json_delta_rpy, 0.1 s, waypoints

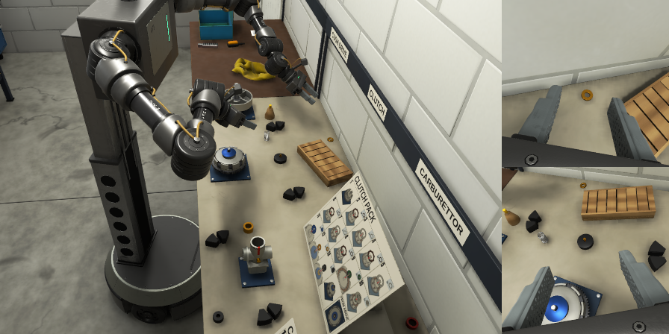R 429 -90 288, 52 56 -64, 73 -68 0, 69. L 659 284 177, 79 -14 -59, -17 -98 0, 49. Base. Camera 594 -1262 1105, -9 75 -65, 99 14 3

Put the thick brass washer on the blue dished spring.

{"right": {"position": {"x": 0.2, "y": 0.8, "z": -0.1}, "rotation": {"roll": -0.2, "pitch": 0.1, "yaw": -0.5}}, "left": {"position": {"x": 20.3, "y": -10.5, "z": -31.2}, "rotation": {"roll": -0.2, "pitch": -1.3, "yaw": 0.3}, "grip": 0.44}}
